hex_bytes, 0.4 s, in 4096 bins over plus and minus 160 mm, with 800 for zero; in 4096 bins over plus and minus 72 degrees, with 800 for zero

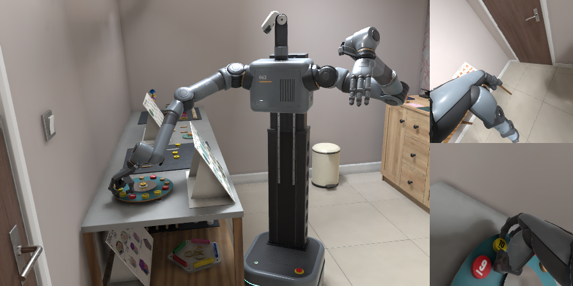R -441 706 1554, -1 100 0, -98 -1 18, 14, tips 16 25 106, 26 66 109, 6 45 64, -14 43 56. L 482 285 1338, 0 100 0, 39 0 92, 96, tips 17 13 122, 29 -106 123, 6 -107 125, -18 -107 121. Base. Camera 736, -2 30 95, 100 5 0

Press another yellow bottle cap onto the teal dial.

8097FF7EA800800800C2280C7C180680E8638038007F384E8007E684E800800800800800800000800800800800800800800800800800800800800800800
